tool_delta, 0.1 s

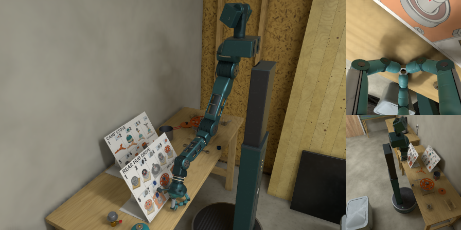R 1 999 1004, 0 100 0, 40 0 91, 13, tips 0 -15 135, 13 7 135, -13 7 135. Base. Camera 996, -1 42 91, 100 2 0

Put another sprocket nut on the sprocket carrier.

R500500500500500500487t500502498i494497498m505496496 B500500500
